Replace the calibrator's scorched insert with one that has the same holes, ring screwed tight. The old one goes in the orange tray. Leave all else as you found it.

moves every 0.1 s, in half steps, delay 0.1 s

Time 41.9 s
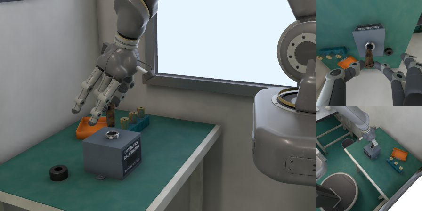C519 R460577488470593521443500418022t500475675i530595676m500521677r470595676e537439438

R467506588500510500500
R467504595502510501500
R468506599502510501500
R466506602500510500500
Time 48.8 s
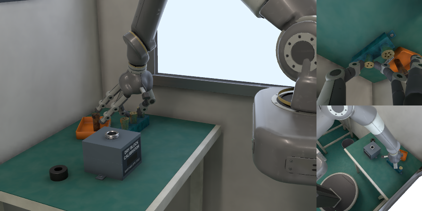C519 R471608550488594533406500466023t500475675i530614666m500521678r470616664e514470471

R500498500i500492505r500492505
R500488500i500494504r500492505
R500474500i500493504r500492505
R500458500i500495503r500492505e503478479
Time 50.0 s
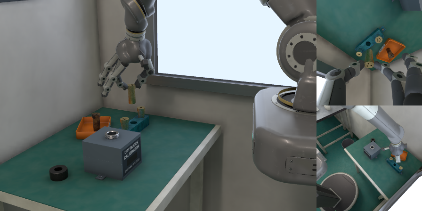C519 R470581545487594533407500463023t500475675i530598675m500521678r470596676e521455459

R487486429498476499500
R487490413498472499500
R487494405500472500500
R485494400500472500500
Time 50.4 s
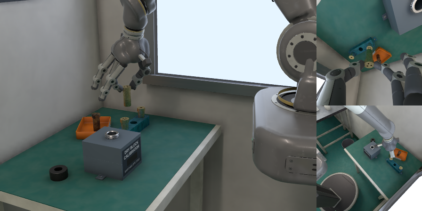C519 R467579529482594530415500447023t500475675i530594677m500521678r470595676e526449452

R483494399498472499500
R485494400497472500500
R485494403499474502500
R486494412500476500500
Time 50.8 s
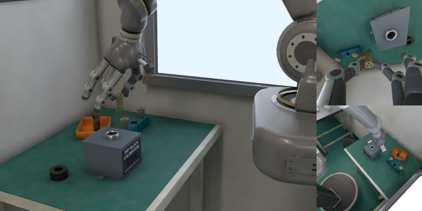C519 R464578506475594525429500430023t500475675i530594677m500521678r470595676e532443444

R486494420498476499500
R491498440498480499500
R494500461499484502500
R495506469499490502500
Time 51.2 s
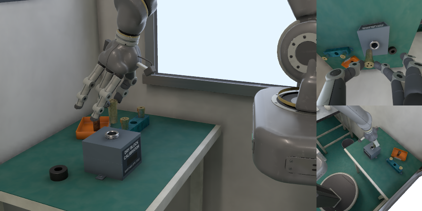C519 R461577490472594521441501419023t500475675i530594677m500521678r470595676e535439438

R495510475
R497518482
R501518496
R500510503
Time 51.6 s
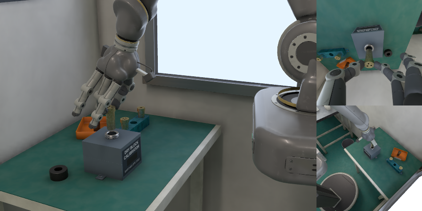C519 R460580486471594520444500417023t500475675i530594677m500521678r470595676e535440438

hold
hold
R501498498
hold
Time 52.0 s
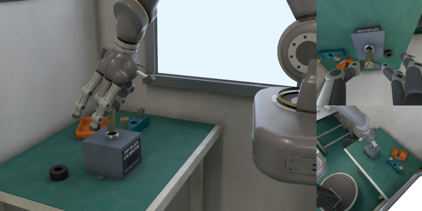C519 R460581486471594520443500418023t500475675i530594677m500521678r470595676e534440439

R501506498
R501512498
R500514500
R500514500
R500520500
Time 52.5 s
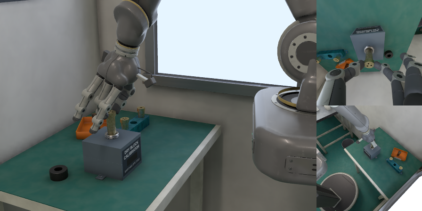C519 R460584486471594520443500418023t500475675i530594677m500521678r470595676e532441439

R500528500
R502536501
R503538500
R501530498
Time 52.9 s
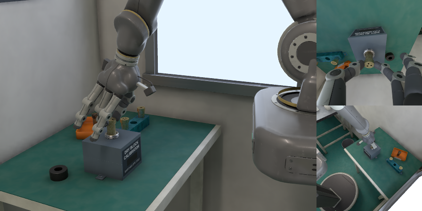C519 R460590486471594520443500418023t500475675i530594677m500521678r470595676e528444442

R501522498
R500516500
R500514500
hold
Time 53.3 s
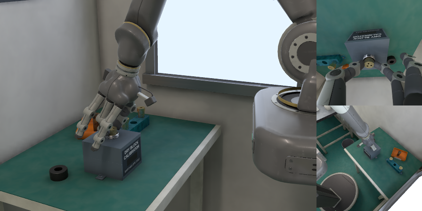C519 R461596486471594520443500418023t500475675i530594677m500521678r470595676e524447444

hold
hold
R500504500t500520492m500468485
Rt500507498m500488496
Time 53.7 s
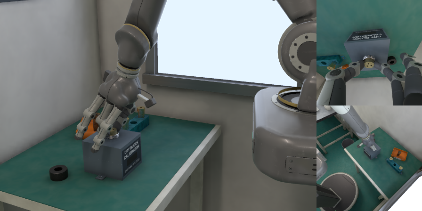C519 R460597486471594520443500418023t500475675i530594677m500521677r470595676e523447445

R501502498t500499500m500501500
Rt500498500m500502500
Rt500497500m500503500
Rt500496500m500503500
Rm500503500
Ri500506497m500503500r500505497
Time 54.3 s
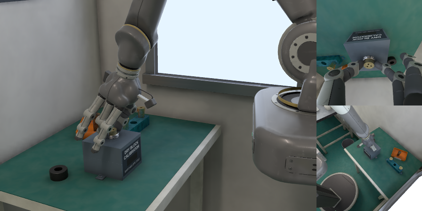C519 R461597486471594520443500418031t500471675i530594677m500525678r470595676e523447445

R500498500t500497500i500517491m500505500r500516492
R500488500i500520489r500517491
R500476500i500518489r500519488
R497458500i500512491r500514489
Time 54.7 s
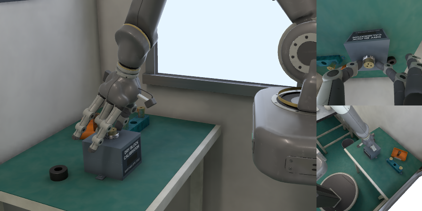C519 R460596486471594520443500418039t500468675i530609669m500530678r470608669e524447444

R491450498t500495500i500506495m500505500r500511491
R483460496498498496500t500489500i500505496m500511500
R471478491496494492500i500505496
R452494485493490486500i500505496
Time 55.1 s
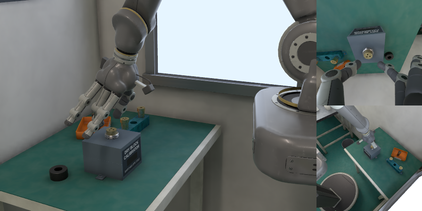C519 R459587485472594519444500417049t500463675i530620661m500536678r470623658e529443441

R433500480490488484500t500496501r500501499
R417502474488486480500e437538509
R407504471488486477500
R408506469488486477500
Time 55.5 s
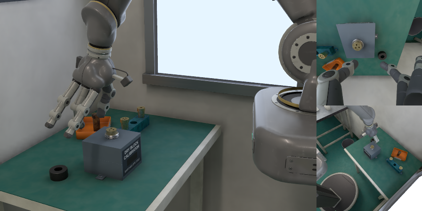C519 R445586481482598511452501412062t500456676i530624658m500542678r470624657e520448443

R421506475488486480500
R442512482490490484500
R458524488493492489500
R471546491
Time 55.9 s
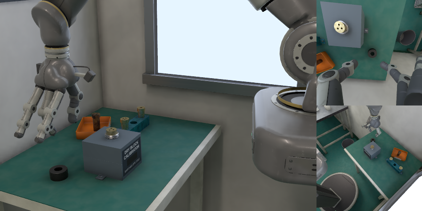C519 R428588475498600501461500408063t500456676i530624657m500542678r470625657e504461446

R481566494
R491572498500500500500
R498564499
R500546500
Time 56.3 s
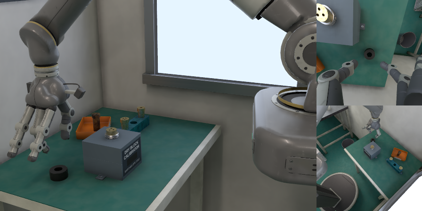C519 R423601474501600500463500407063t500456676i530624657m500542678r470625657e496471448

R500526500
R500512500
hold
hold
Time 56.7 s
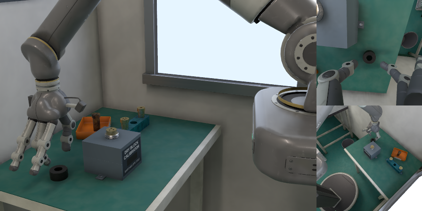C519 R423608474501600500463500407063t500456676i530624657m500542678r470625657e494474449

hold
hold
R501510498
R501522498t500501500
R500534500t500504499i500499501m500494499r500499501
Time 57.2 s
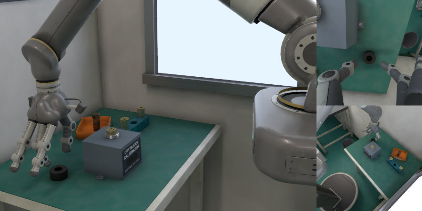C519 R423610474500600500463500407063t500456676i530624657m500542678r470625657e494475449

R500540500t500502500i500500499m500498500r500501500
R500542500t500505499i500498501m500493499r500498502
R500538500t500504500i500501499m500497501r500499500
R502530501t500511500m500490501
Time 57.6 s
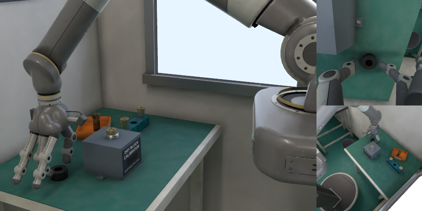C519 R423618473501600500463500407054t500459676i530623658m500537677r470623658e491480450

R502520501t500506499i500499501m500491499r500502498
R502510501t500502500i500501500m500498500r500505496
Rt500507498i500498502m500487496r500504497
Rt500519495i500494505m500471490r500499500
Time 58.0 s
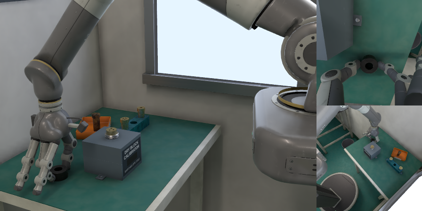C519 R423622474500600500463500407045t500464675i530624657m500533678r470622660e489483451

Rt500528491i500493506m500457482r500493506
Rt500528490i500492506r500492507
Rt500528490i500492506r500494505
Ri500492506r500494504
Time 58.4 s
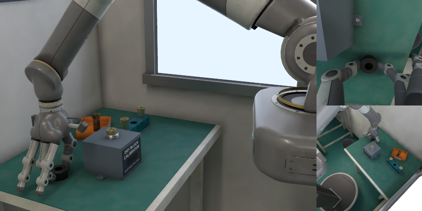C519 R423622474500600500463500407041t500466675i530616664m500530677r470614666e489483451

Ri500492505
R500500500i500492505r500498501
R498490499i500492505r500501499
R498474499i500492505
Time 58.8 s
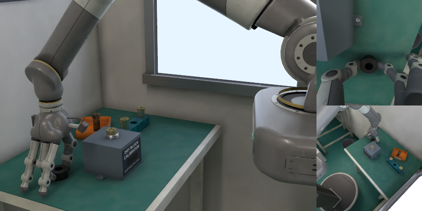C519 R424622474500600500463500407041t500466675i530606671m500530677r470604673e489483451

R501446498i500492504
R503422500
R500408500
R500404500i500497501m500459483
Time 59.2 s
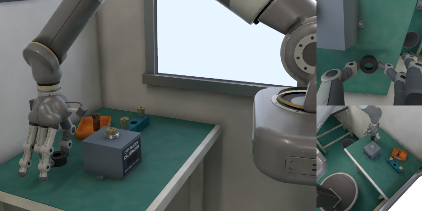C519 R424608474500600500463500407041t500466675i530597675m500530677r470603674e493476450

R509408502
R520420507500498500500
R535442514500488500500
R550464519498478499500
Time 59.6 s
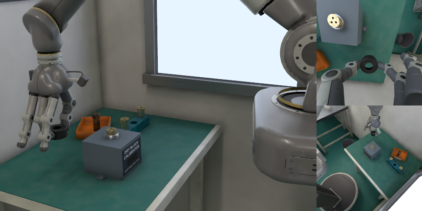C519 R427589475499600501465500406041t500466675i530595676m500531677r470603674e502464447

R567482526498470499500
R582492530500466500500
R589498531500466500500
R586500528500466497500
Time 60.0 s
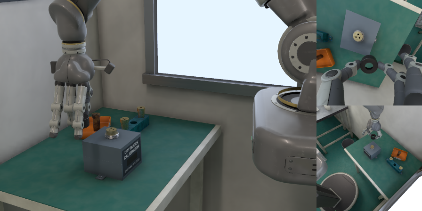C519 R443586481499600500488500401041t500466675i530595676m500531677r470602674e513456450

R570502525500470497500
R553502518500476500500
R540506515500484500500
R529510509500492497500
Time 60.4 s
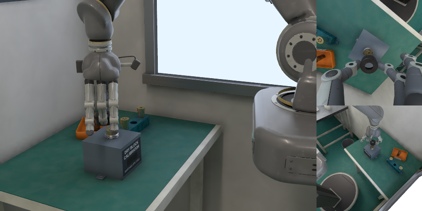C519 R457586486499600500509500400041t500466675i530595676m500531677r470602674e523451453

R516516506
R504518501
R500510500
hold
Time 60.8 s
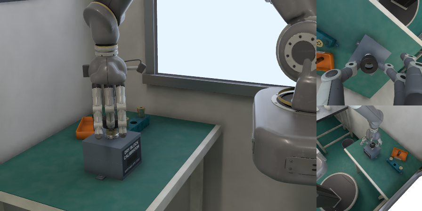C519 R460589487501600500511500401041t500466675i530595676m500531677r470602674e523451454

R500500500
hold
hold
R498506499
R498516499e490506499
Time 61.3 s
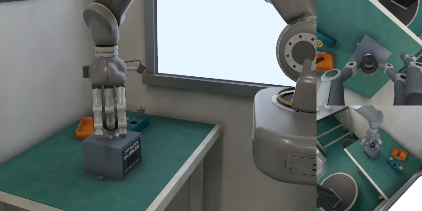C519 R460590487500600500511500401041t500466675i530595676m500531677r470602674e523451454

R497522500e486510501
R497522500
R500518500
R500514500
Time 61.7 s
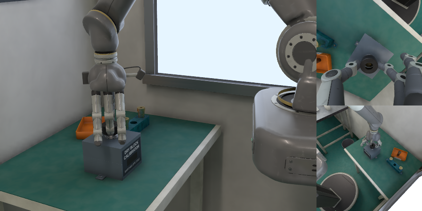C519 R459594487501600500511500401041t500466675i530595676m500531677r470602674e520454455

R500510500
R498506499t500527491m500460484
R498508499
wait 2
R497506500502510501500
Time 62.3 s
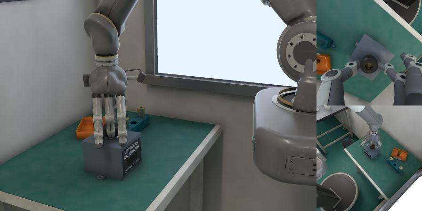C519 R460596487500600500511500401041t500466675i530595676m500531677r470602674e520454456

R498506499502526501500
R498506499500544500500
R497506500500562500500
R498506499500584500500
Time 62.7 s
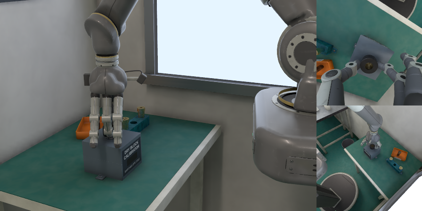C519 R460596487500600500492500400041t500466675i530595676m500531677r470602674e519454454

R498506499500598500500
R498506499500604500500
R498506499500606500500
R498506499500606500500
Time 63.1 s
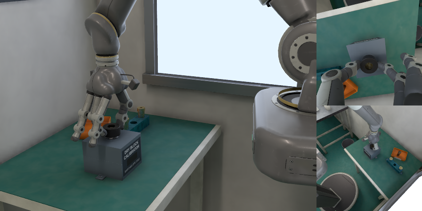C519 R460596487500600500429500429041t500466675i530595676m500531677r470602674e515454449

R498506499500606500500
R498506499500606500500e469508463
R498506499498606499500
R498506499498606499500
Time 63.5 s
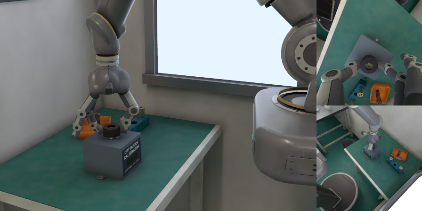C519 R460596487499600500400499502041t500466675i530595676m500531677r470602674e510454442

R498506499500606500500
R498506499500606500500
R497506497500606500500
R497506497498604499500
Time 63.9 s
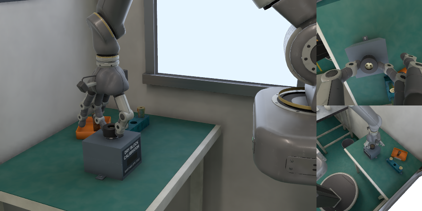C519 R460596487499600500433499574041t500466675i530595676m500531677r470602674e505456435

R497506497498604499500
R497506497500606500500
R497506497500606500500
R497506497498606499500
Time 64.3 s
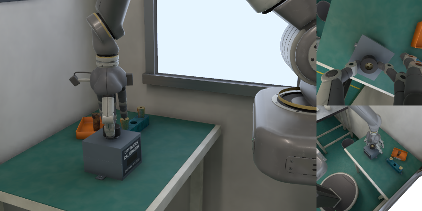C519 R460596487499600500507500600041t500466675i530595676m500531677r470602674e500459427

R497506497498606499500e465532455
R497506497500606500500
R497506497499606502500
R497506497499606502500t500525491m500461484
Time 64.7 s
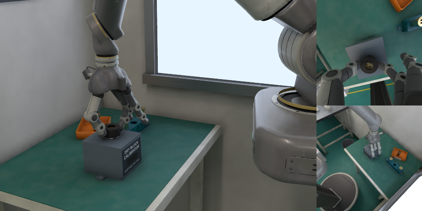C519 R460596487500600501577499564041t500467675i530595676m500531677r470602674e493465417

R497506497500606500500
R497504497500604500500
R497504497499606502500
R498506499499606502500
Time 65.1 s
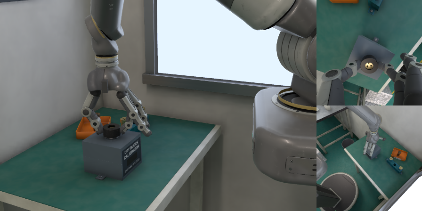C519 R460596487500600501599500489041t500467675i530595676m500531677r470602674e487473408

R498504499499602502500t500519494m500470490r500504497
R497504497500588500500t500507499m500489498r500502499
R497504497500568500500t500499500m500501500r500501500
R498504499500538503500t500498500m500502500
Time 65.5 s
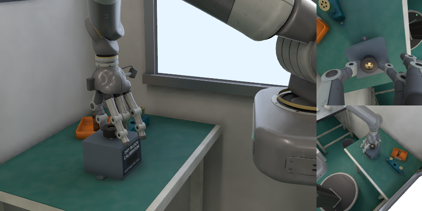C519 R460596487501600500565500424042t500466675i530595676m500531678r470601674e482483401

Rt500497500m500502500
R498502499500502500500t500496500m500503500r500499500
Rt500495500i500514493m500505500r500511493
Ri500520489r500517488
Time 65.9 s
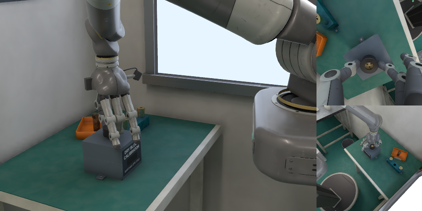C519 R460596486500600500551500414048t500463675i530595676m500534678r470602674e481485399

R502500501500498500500i500522486r500517488
R502500501500490500500i500515489
R500500500500478500500i500510492r500507494
R500500500500456500500t500500501i500506495r500505496
